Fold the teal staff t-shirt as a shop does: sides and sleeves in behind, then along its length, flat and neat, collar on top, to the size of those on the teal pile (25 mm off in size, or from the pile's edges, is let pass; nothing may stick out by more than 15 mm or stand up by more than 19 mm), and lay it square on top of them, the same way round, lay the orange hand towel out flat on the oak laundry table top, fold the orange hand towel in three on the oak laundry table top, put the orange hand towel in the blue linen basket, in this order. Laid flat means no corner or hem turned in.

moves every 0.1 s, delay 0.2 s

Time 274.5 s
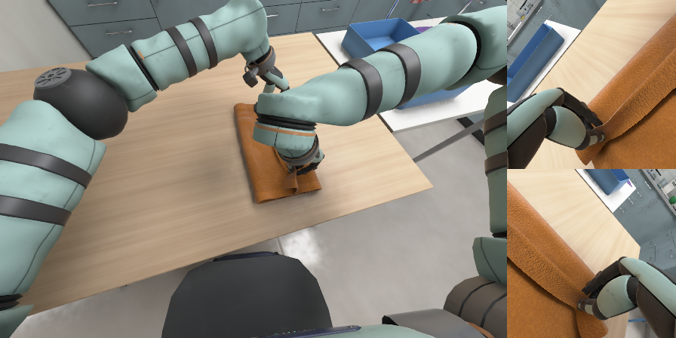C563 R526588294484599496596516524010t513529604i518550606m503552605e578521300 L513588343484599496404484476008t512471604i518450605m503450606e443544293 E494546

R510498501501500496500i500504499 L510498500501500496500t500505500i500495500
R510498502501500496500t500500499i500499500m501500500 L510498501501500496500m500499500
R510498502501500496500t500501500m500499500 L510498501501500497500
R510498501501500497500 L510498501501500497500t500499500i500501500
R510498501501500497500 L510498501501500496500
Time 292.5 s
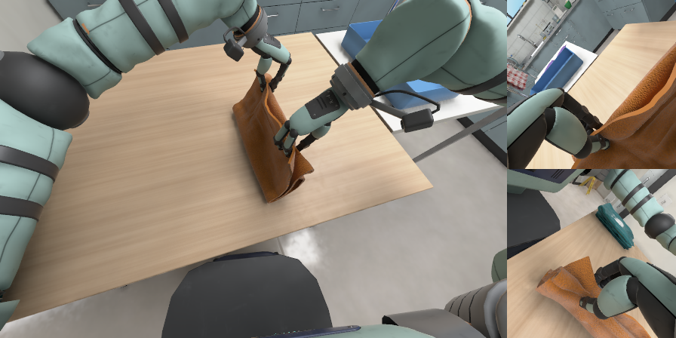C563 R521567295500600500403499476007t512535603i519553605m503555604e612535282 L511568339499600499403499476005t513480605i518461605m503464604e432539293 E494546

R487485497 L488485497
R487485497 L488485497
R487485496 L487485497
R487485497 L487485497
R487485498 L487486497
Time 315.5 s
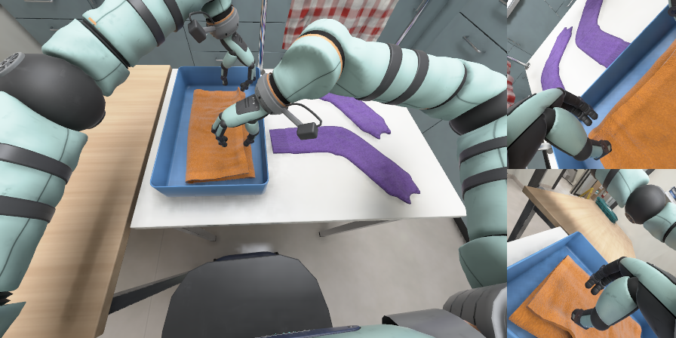C563 R492574303488599500401488495034t513516604i518563605m503562605e591543298 L488574349470595498405470493034t512484604i517437605m503438605e437539293 E494546

hold
R500490498499501499500t500496500i500503500m500504500 L497489498501500497500t500503500i500497500m500497500
R501481497499502498500t500491500i500509500m500509500 L494480497501499495500t500508500i500492500m500491500
R501478497500502498500t500486500i500514500m500514500 L492478496500499495500t500514500i500486500m500486500
R501479498500501498500t500483500i500517500m500517500 L491478495500499495500t500517500i500483500m500483500
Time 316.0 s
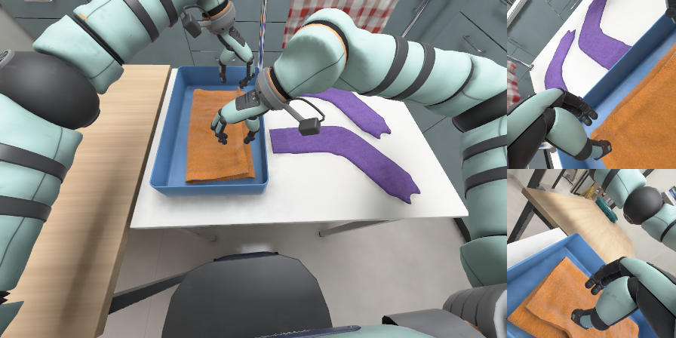C563 R492572303489599499401489496035t513516604i518563605m503563605e591541298 L487572349472596498404472493034t512484604i517437605m503437605e435538293 E494546

R503480498500502498500t500483500i500517500m500518500 L490480495501497495500t500519499i500485500m500482500
R504480498500503498500t500486499i500513499m500514500 L489481494501496496500t500515499i500489500m500486500e484493497
R506480497500504499500 L487481492500495496500i500493499
R508481496500504499500t500496499 L485480490500495496500i500496499
R510481495500504498500 L483481488501495497500
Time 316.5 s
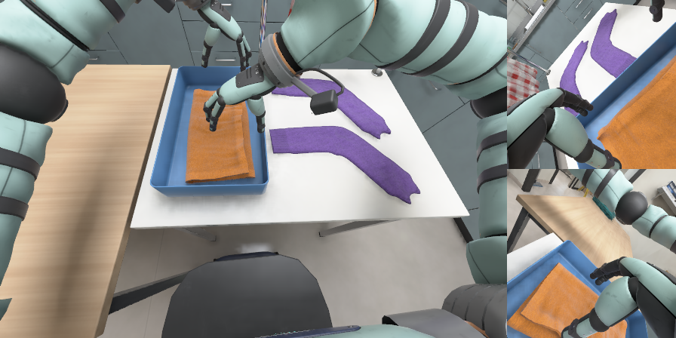C563 R494561303492600499400492500081t513493604i518587605m503586606e591534298 L483561347481598499403481488080t512507604i518415605m503414606e426534291 E494546

R512481495500503498500 L481481486501495497500m500499500
R514482495500503498500 L479481484500495496500
R516481494500504499500 L478481483500495496500
R518481494500504499500 L476482481500495497500
R520482494500504498500 L475482480500495497500
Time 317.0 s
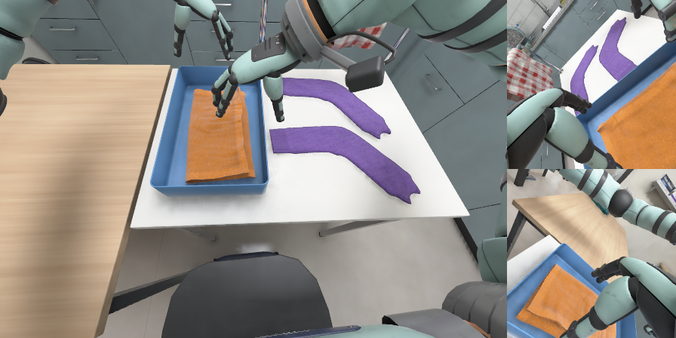C563 R500551301495600500400495507081t513489603i518589604m503589605e595527294 L473551340489599499403489478081t512511603i518411604m503411605e412532287 E494546

R522482493499504498500 L473482478500495497500
R523482492499503498500 L471483477500495497500
R523483492500503498500 L471483477501495497500
R523484493500503498500 L471483477500495497500
R521486493500503498500 L474486479500496497500
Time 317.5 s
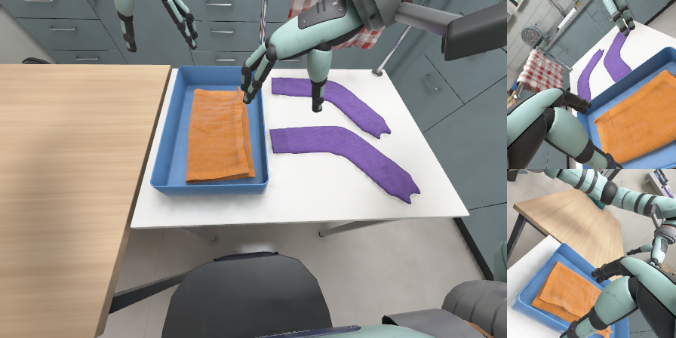C563 R512541298498600500401498515081t513489603i518589604m503589605e604522287 L459542329495600499405495468081t512510603i518411604m503410605e395529276 E494546

R518488494500503499500 L478489482500497498500
R513491496 L483491487500498498500
R509494497499501499500 L489493491
R505496498 L494496495499499500500
hold
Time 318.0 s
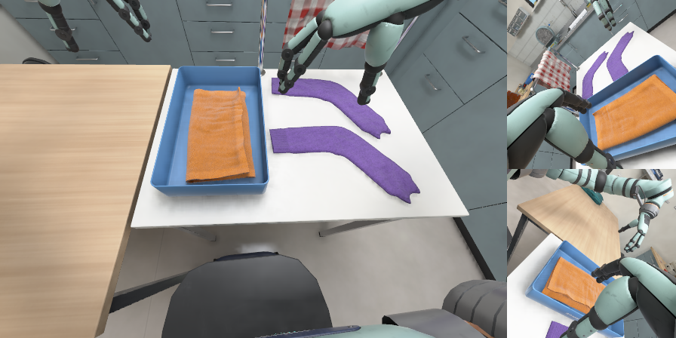C563 R522535295499600500402499520081t513489603i518589604m503589605e612519279 L446535319500600501408500461081t512510603i518411604m503410605e383527264 E494546

hold
hold
hold
hold
hold
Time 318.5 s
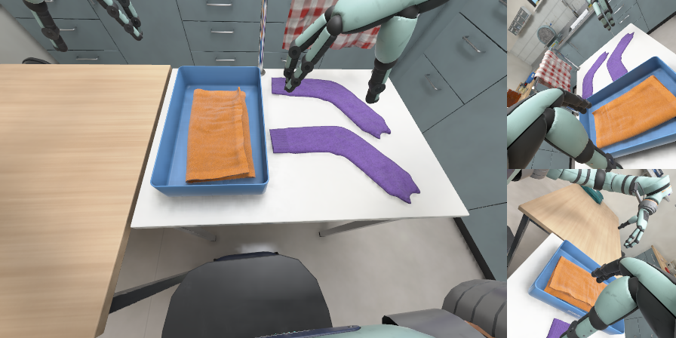C563 R524534295500600499402500520081t513489603i518589604m503589605e612518278 L445534318500600500408500460081t512510603i518411604m503410605e382526262 E494546

hold
hold
hold
hold
hold
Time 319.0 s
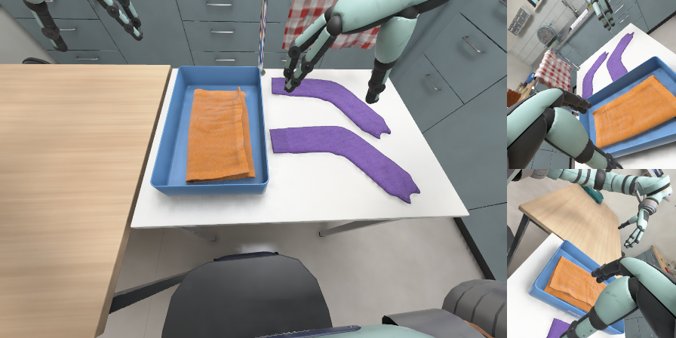C563 R524534295500600499402500520081t513489603i518589604m503589605e612518278 L445534318500600500408500460081t512510603i518411604m503410605e382526262 E494546

done
